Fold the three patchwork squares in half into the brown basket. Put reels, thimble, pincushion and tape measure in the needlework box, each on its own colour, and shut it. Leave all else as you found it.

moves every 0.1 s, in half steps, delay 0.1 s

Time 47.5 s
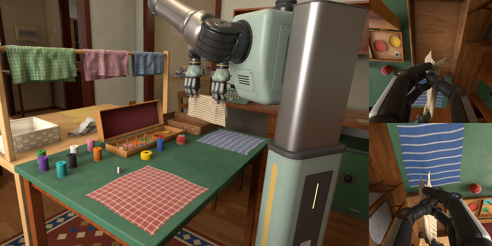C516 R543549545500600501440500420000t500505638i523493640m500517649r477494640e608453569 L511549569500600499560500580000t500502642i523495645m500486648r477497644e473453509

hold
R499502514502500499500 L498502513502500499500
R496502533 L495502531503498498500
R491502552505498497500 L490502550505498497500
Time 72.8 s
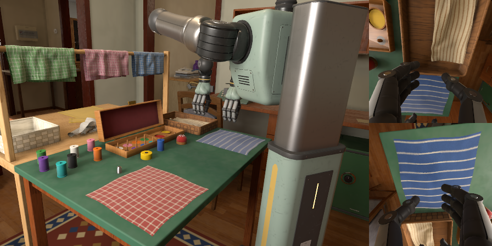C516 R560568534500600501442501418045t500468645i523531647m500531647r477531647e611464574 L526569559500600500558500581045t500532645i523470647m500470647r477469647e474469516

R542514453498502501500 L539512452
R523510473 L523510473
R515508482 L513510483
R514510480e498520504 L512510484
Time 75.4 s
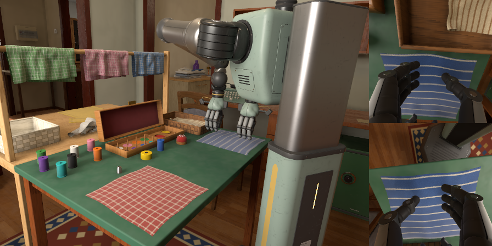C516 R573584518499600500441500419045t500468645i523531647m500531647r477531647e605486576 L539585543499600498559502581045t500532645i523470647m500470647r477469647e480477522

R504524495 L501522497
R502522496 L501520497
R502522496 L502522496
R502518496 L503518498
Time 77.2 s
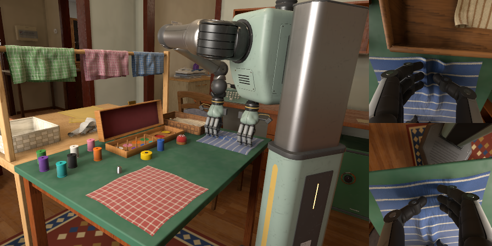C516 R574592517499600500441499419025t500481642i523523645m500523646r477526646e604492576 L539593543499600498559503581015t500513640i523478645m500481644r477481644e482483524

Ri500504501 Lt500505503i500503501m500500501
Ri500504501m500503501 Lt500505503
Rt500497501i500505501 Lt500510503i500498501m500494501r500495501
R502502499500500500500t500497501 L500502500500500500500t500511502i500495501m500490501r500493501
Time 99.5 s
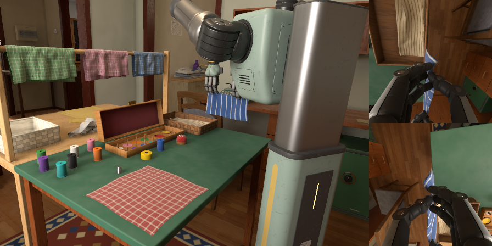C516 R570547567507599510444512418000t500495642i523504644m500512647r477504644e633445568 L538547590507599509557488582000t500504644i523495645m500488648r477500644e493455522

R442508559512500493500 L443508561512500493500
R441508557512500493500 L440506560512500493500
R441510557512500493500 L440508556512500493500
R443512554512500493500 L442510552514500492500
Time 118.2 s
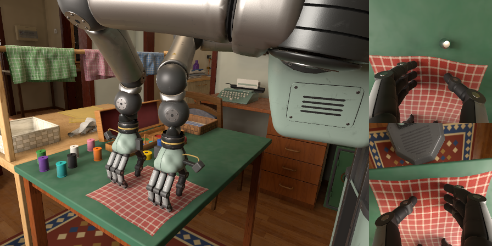C516 R492591397499600499443499418055t500463645i523535646m500535646r477536646e501486461 L458593422499600499557502582054t500537645i523464646m500465646r477464646e459479362

Rt500504500i500498500m500498500r500498500 Lt500496500i500502500m500502500
R503510501t500511499i500494500m500494500r500494500 Lt500489499i500506500m500505500r500506500
Rt500518497i500491499m500491499r500491499 Lt500482497i500509499m500509499r500509499
Rt500523494i500489498m500488498r500488498 L502508499t500478494i500512498m500511498r500512498
Rt500526492i500487497m500485497r500486497 Lt500479494i500514498m500512498r500514498
Rt500516495i500490498m500487498r500489498 Lt500490498i500511499
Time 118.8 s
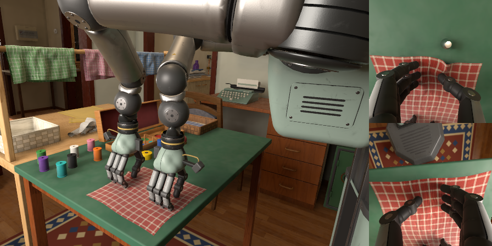C516 R491592397499600499443498418029t500482640i523525645m500529645r477525645e501486461 L458593422498600498557503582024t500518641i523470645m500476645r477472645e459479362

R506508506t500487505i500505502m500501502r500505502 Lt500499501m500504500r500507500
Lt500503503i500508500m500501501
Rm500504503 Lt500504503
Rt500489502i500506501m500503502r500507501 Lt500504502
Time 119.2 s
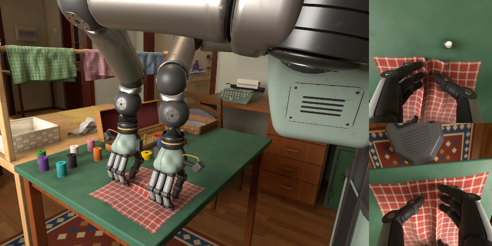C516 R492591397498600498443498418033t500477643i523527646m500528646r477527646e501486462 L458593422498600498557503582021t500518642i523475646m500479645r477476646e459479362

Rt500489502i500505501r500505501 Lt500504502i500503501m500499501r500502501
R501502502500500500500t500488502m500503501r500504501 L500502500500500500500
Rt500488502m500504501
Rt500493501i500501500r500501500 Lt500501500i500503500m500501500r500502500
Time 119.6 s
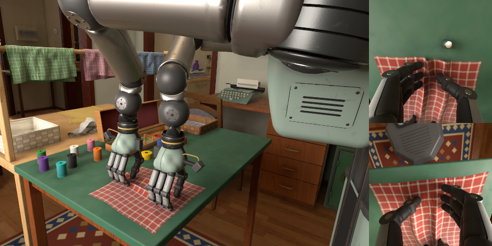C516 R491591397498600498443498418042t500469645i523531647m500529647r477531647e502486462 L458593422498600497557503582025t500521644i523476646m500478646r477477646e459479362

R503504501i500499500r500499500 Lt500499500
Rt500496501r500498500
Rt500495501i500500499m500503500r500499500 Lt500499500m500501500
R504500502i500501500 L504498502t500501500
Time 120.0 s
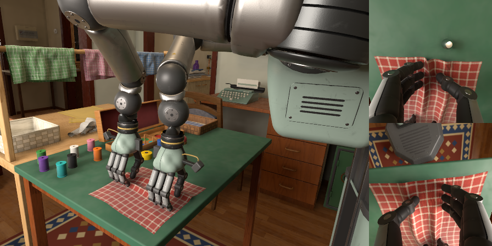C516 R491591397498600498443498418045t500467645i523531647m500531647r477530647e501486462 L458593422498600497557503582024t500520644i523477646m500479646r477478646e459479362

R504496502498500501500i500501500m500501500r500501500 L504494502t500503501i500501500m500499500r500500501
R503490501t500498500m500499499 L503490501t500504501i500499500m500498500r500499500
R503488501498500501500t500502500i500498500m500497500r500499500 L503488501502500499500
R503490501t500501500i500499500m500499500 L506492503
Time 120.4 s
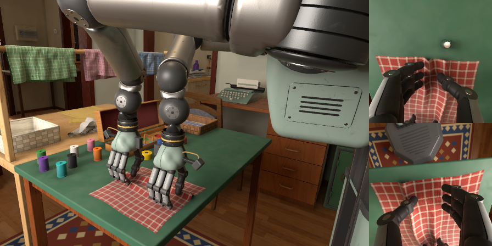C516 R491590397498600498443497418050t500464645i523531647m500532647r477531647e502485463 L458591422498600498557503582027t500523645i523478646m500478646r477478647e459478362

R502492503t500508498i500496499m500496499r500496499 L507498505
R503496505t500502500i500499500m500498500r500498500 L506502506t500501500
R502500508t500504500i500497500m500497500r500498500 L503506505
Rt500505499m500498500r500497500 L504510502
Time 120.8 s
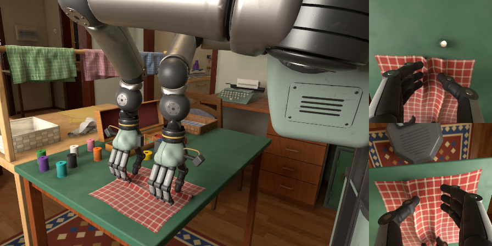C516 R492588398498600497443497418043t500468645i523529646m500529646r477528647e502484464 L458590423499600498557502582029t500524645i523477646m500477646r477477646e459478362

R502502503t500514497i500493499m500493499r500493499 L504516500
Rt500502500i500499500m500499500r500499500 L502516499
Rr500502500 L502514499
hold
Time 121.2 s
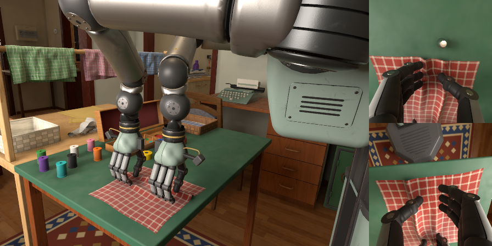C516 R492588399498600497443497418034t500474644i523525646m500526646r477525646e503484465 L459593423499600499557502582029t500524644i523476646m500477646r477477646e459479363

hold
Ri500501500 Li500501500
Lt500501501
Lt500500501m500501501r500501501
L499510498t500497500i500502500m500501500r500502500
Lt500487496i500507498m500507498r500507498
Lt500477491i500512496m500512496r500513496
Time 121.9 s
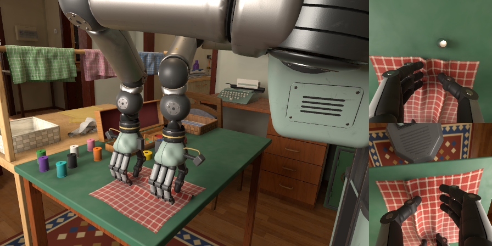C516 R492588399498600497443497418037t500472645i523527646m500527647r477527646e503484465 L459593423499600499557502582028t500524645i523477646m500478646r477477647e459479363

Lt500474489i500513496m500513496r500515496
Lt500480491i500512497m500511497r500514497
Lt500491497i500507499m500507499
Lt500499501i500502501m500505500r500504500
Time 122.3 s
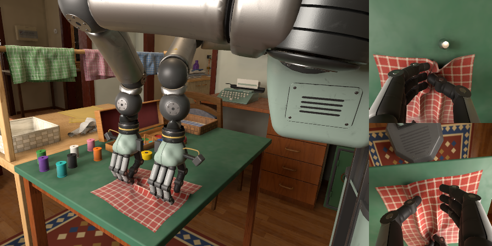C516 R492588399498600497443497418037t500472645i523527646m500527647r477527646e503484465 L458594423499600498557502582000t500503637i523491642m500487643r477491643e459480363

Lt500503503i500498502m500504501r500499502
L503506501t500504503i500497502m500503501r500497502
Lt500506504i500497502m500502501r500496502
Lt500509504i500495502m500499501r500495502
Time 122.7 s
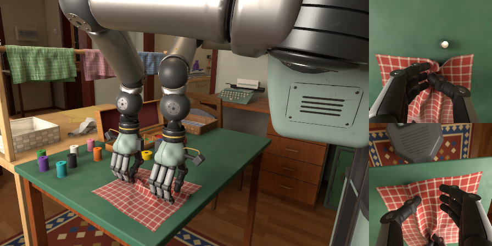C516 R492588399498600497443497418037t500472645i523527646m500527647r477527646e503484465 L458593423498600498557502582000t500506640i523490644m500488645r477491644e459480363

Lt500511504i500494502m500497502r500494502
Li500494502m500496502r500494502
Lt500509503i500494502r500493502
Lt500509503i500494502m500496502r500493502
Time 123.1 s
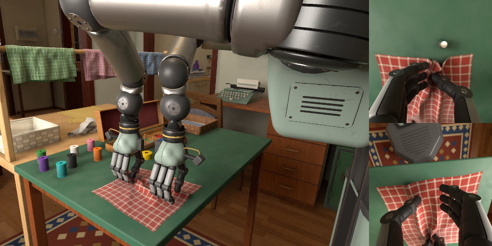C516 R492588399498600497443497418037t500472645i523527646m500527647r477527646e503484465 L459593423498600498557502582008t500512643i523487645m500486645r477488645e459480363

Lt500509503i500494502
Lt500509503i500494502m500496502r500494502
Lt500509503i500494502m500496502r500494502
Lt500510503
Lm500496502
Lt500503502i500500501m500499501r500499501
Lt500499500i500501500m500501500r500501500
Lt500493498i500503499m500503499r500503499
Lt500488496i500506498m500506498r500506498
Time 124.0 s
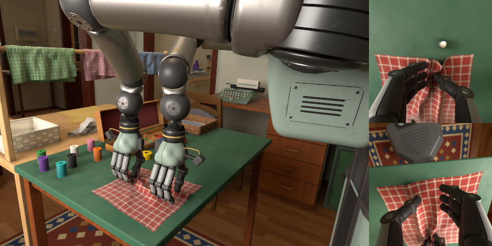C516 R492588399498600497443497418037t500472645i523527646m500527647r477527646e503484465 L459593424499600499557502582013t500516644i523485646m500486646r477485646e459480363

hold
hold
Lt500495498i500504499m500504499r500504499
hold
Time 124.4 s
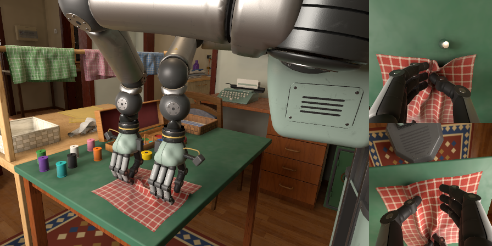C516 R492588399498600497443497418037t500472645i523527646m500527647r477527646e503484465 L458593423498600498557502582000t500507641i523489645m500489645r477489645e459480363

Lm500505500
Li500504500r500502500
Lt500496499m500505499
Lm500506499
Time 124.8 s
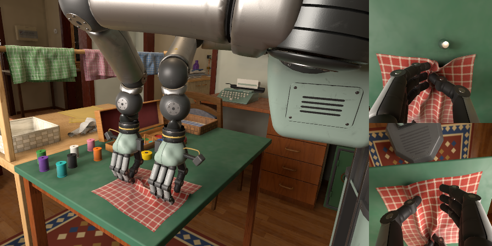C516 R492588399498600497443497418037t500472645i523527646m500527647r477527646e503484465 L458593423498600498557503582000t500506641i523492644m500489645r477492644e459480363

Lr500502500
Lt500495498i500502499
Lm500507499
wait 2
R501504502500498500500t500501500i500499500m500499500r500498500
R500508504498496501500t500504499m500498500
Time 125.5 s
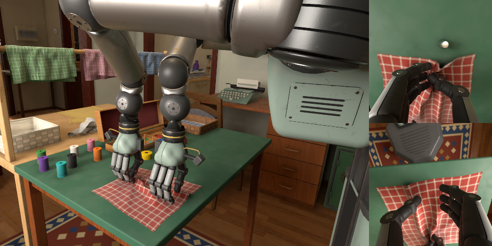C516 R492588399498600497444497418037t500472645i523527646m500527647r477527646e503484465 L458593423498600498557503582000t500506642i523494644m500489645r477493645e459480363

R501510506498496501500t500501500m500499500r500499500 Lr500501500
R501514506500496500500t500503500i500498500m500498500r500498500 Li500501500
R499516503500498500500t500510497i500495499m500495499r500495499
R500516500t500501500i500500501m500499500r500499500
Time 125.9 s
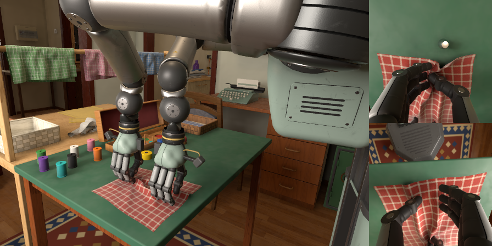C516 R491590400498600497446496416032t500474645i523525646m500525646r477525646e503485466 L458593423498600498557503582000t500506642i523494644m500488645r477493645e459480363

R503512501t500498500i500500501 Li500501500
R503510501t500495502
Rt500494502
hold
Rt500493503i500501500 Lr500502500
Rt500492503
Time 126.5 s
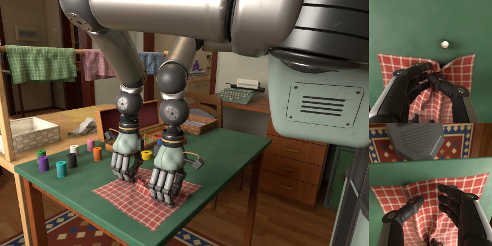C516 R491591400498600497446496416028t500478643i523524647m500524646r477524646e503486465 L458593423498600498557503582000t500506642i523494644m500489645r477493645e459480363

Rt500496502i500498500m500499500r500499500 Lt500494498i500501500m500508499
R504512502t500500501
Rt500509498i500493498m500494499r500494499 Lr500502499
Rt500517494i500489496m500490497r500490497 Li500502499
Rt500521491i500486495m500488496r500488496 Lm500509498
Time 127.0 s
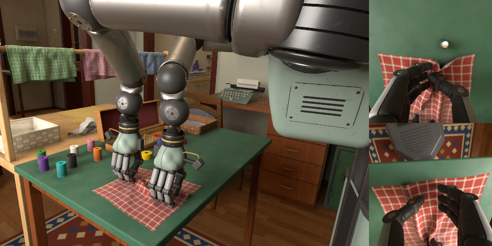C516 R491591400498600497446497416025t500479643i523523647m500522646r477522646e503486465 L458593423498600498557503582000t500506642i523494645m500489646r477494645e459480363

Rt500522490i500488496m500488496r500488496 Lt500494497
Rt500513495i500492499m500491498r500491498
R504506502t500483508i500508504m500507504r500506504
Rt500481509m500509504r500510505
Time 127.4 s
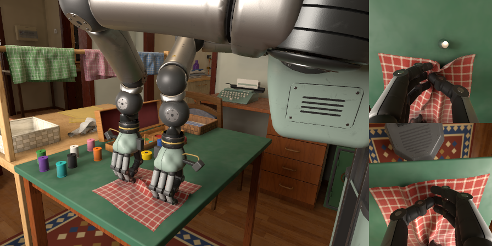C516 R491592399498600497446496416000t500499635i523508642m500511643r477510642e503487465 L458593423498600498557503582000t500506642i523495644m500489646r477495644e459480363

Rt500486508i500507504m500507504r500508504 Li500501500
Rt500493504i500505503
Rt500498502i500501501m500502501r500502501
Rt500503500i500498500m500498500r500498500
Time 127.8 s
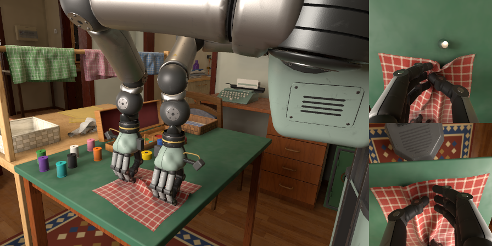C516 R491592400497600497446496416008t500489642i523513645m500515645r477514645e503486466 L458593423498600498557503582000t500506642i523495644m500489646r477495644e459480363

Rt500502500i500499500m500499500r500499500
Rt500500501i500500501
Rt500499501m500500501r500500501
Rt500498502i500501501m500501501r500501501
Rt500497502
L504508502
L504504502
Ri500502501 L504500502
Rt500496502 L503494501t500493497
R503510501m500502501r500502501 L502486499502500499500i500501500r500501500
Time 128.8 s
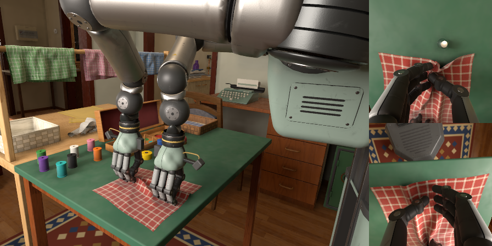C516 R491592400498600497446496416007t500489643i523512646m500514646r477513646e503486466 L459593423499600498557502582000t500506642i523495644m500489647r477495644e459479363

L500482500502500499500
L502484499502500499500i500502500m500509497r500501500
R503508501 L502486499502500499500
L500484500502500499500t500493497m500510497r500501500
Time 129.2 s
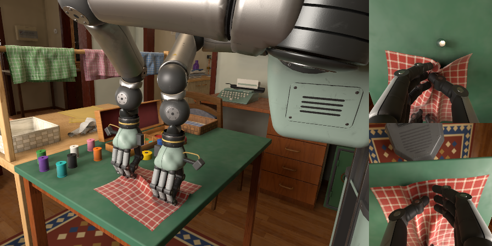C516 R491592400498600497446496416007t500489643i523512646m500514646r477513646e503486466 L459589423499600499557501582000t500505643i523496645m500489647r477496644e459477361

L500484500
L502488499502500499500t500492496r500502499
L502492499i500501499
L500494500
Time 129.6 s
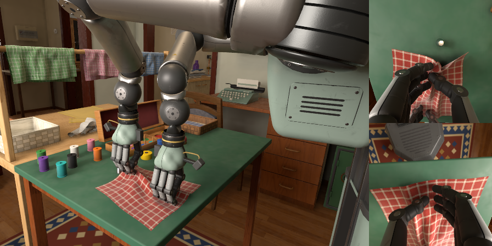C516 R491592400498600497446496416008t500489643i523513646m500514646r477513646e503486466 L459585423500600501557499582000t500506643i523497645m500489647r477497644e458475359

hold
Li500501500r500501500
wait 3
Lm500510496
L501504502
hold
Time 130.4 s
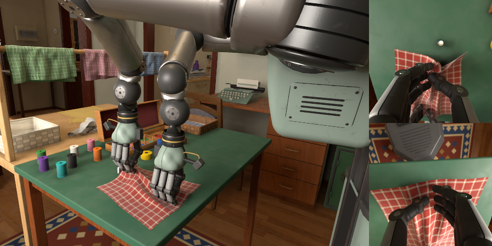C516 R491592400498600497446496416008t500489643i523513646m500514646r477513646e503486466 L458585423500600501557499582000t500506643i523497644m500489647r477496645e458475359

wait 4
R503502501
R501496502
R500488500502502499500t500497501
R502482499t500497501i500502500r500501500
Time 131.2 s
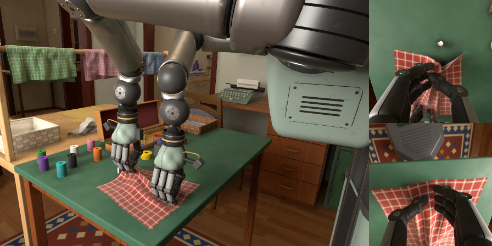C516 R491591400498600497446496416011t500486644i523514646m500515647r477514646e503486466 L458585424500600501557499582000t500505643i523497644m500489647r477497644e458475359

R502486499500502500500t500495500i500504500m500502500r500503500
R501494502t500497500i500502500m500501500r500502500
R499498503t500495500i500504500m500504500r500504500 L502502499
R498500501t500498500i500502500m500502500r500502500
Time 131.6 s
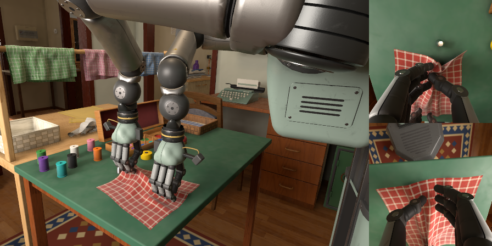C516 R491588400498600497444497417016t500482645i523516647m500517647r477516646e503484466 L458585424500600501557499582000t500505643i523497644m500489647r477497644e458475359

R497500502t500495500i500505500m500504500r500505500
R497500502t500498500i500502500m500501500r500502500
R498500504t500495500i500504500m500504500r500504500
R498500504t500498500i500502500m500502500r500501500
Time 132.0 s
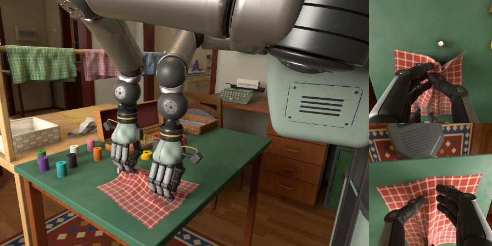C516 R490588400498600497444497417023t500478645i523520647m500520647r477520646e503484466 L458585423500600501557499582000t500505643i523497644m500489647r477497644e458475359

R498502504t500495500i500505500m500505500r500505500
R495502503t500498500i500502500m500502500r500502500
R497502502t500495500i500504500m500505500r500505500
R498502504t500493500i500506500m500507500r500507500
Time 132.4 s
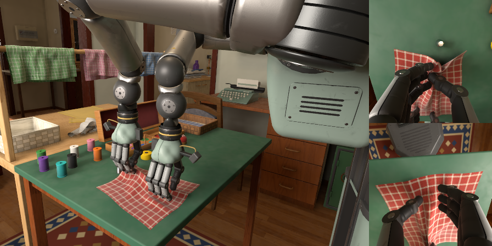C516 R489588401498600497444497417031t500475645i523524647m500524647r477524646e503483467 L458585423500600501557499582000t500505643i523497644m500489647r477497644e458475359

Rt500490500i500509500m500510500r500509500
Rt500491500i500509500m500508500r500508500
Rt500494500i500506500
hold
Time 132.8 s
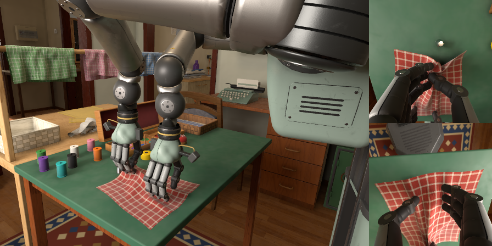C516 R489588402498600497444497417048t500467645i523532647m500532647r477532647e504483467 L458585423500600501557499582000t500505643i523497644m500489647r477497644e458475359

hold
R502504499m500501500e499492494
R502508499
R500512500
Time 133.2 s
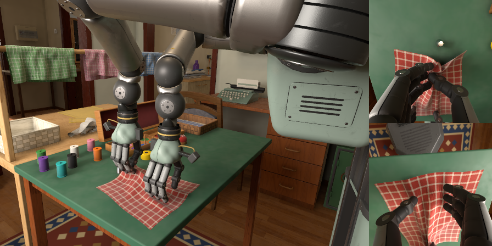C516 R489588402498600497444497417053t500464645i523535647m500534647r477534646e503483467 L458585423500600501557499582000t500505643i523497644m500489647r477497644e458475359

R501516502t500501500i500499500m500499500
R501516502
R501516502
R501514502
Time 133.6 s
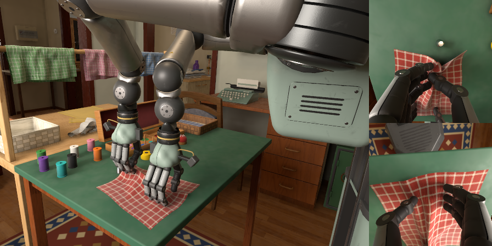C516 R488591402498600497444497417052t500464645i523534647m500534647r477534646e503484466 L458585423500600501557499582000t500505643i523497644m500489647r477497644e458475359

R501512502
hold
R500512500t500499501
hold
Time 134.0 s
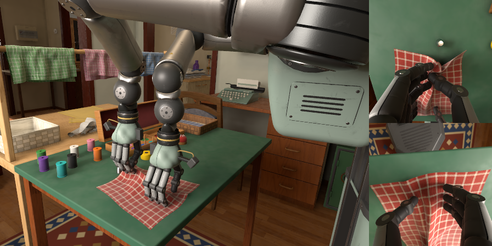C516 R488591402499600498444498417051t500465644i523534647m500534647r477534646e503485466 L458585423500600501557500582000t500505643i523497644m500489647r477497644e458475359

hold
Rt500501501i500498500m500498500r500498500
R501512502t500504500m500497500
Rt500515498i500492499m500492499r500492499
Rt500525493i500487497m500487497r500487497
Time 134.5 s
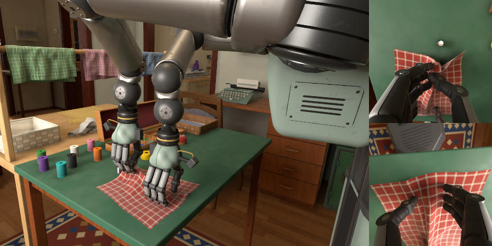C516 R488591402499600498444498417050t500465644i523533647m500533647r477533646e503485466 L458585423500600501557499582000t500505643i523497644m500489647r477497644e458475359

Rt500529491i500486497m500484497r500485497
Rt500527491i500487497m500485497r500487497
Rt500512497i500492499r500492499
Rt500503500i500496500m500493499r500496500
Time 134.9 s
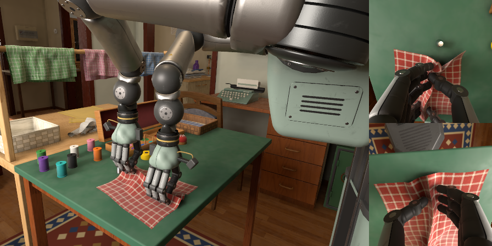C516 R488592402498600497444496417011t500492637i523517644m500521644r477517643e503486466 L458585423500600501557499582000t500505643i523497644m500489647r477497644e458475359

R505506504t500492505i500503502m500499501r500503502
Rt500483507i500508503m500505502r500508503
Rt500481507i500510503m500507503r500510503
Ri500510502m500507502r500510502
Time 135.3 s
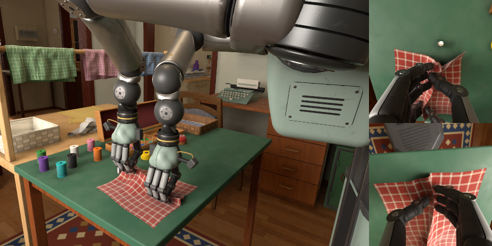C516 R488592402498600497444496417018t500485641i523518645m500521645r477518645e503485467 L458585423500600501557499582000t500505643i523497644m500489647r477497644e458475359

Rt500487504i500510502m500507502r500510502
R503510501t500486504i500508502r500508502
Rt500485504i500507502m500506502r500507502
Rt500493503i500499501m500500501r500499501
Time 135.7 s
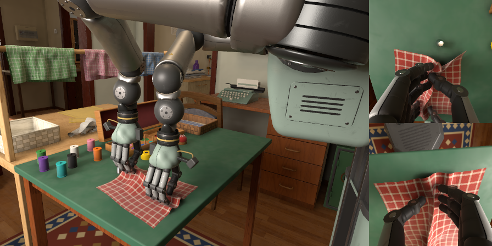C516 R488592402498600497444496417025t500481643i523525646m500524646r477525646e503485467 L458585423500600501557499582000t500505643i523497644m500489647r477497644e458475359

Rt500499501i500499500m500499500r500499500
Rt500504500i500496499m500496499r500496499
Rt500507499i500495499m500495499r500495499
Rt500514496i500491498m500491498r500491498
Rt500522490i500487496m500487496r500486496
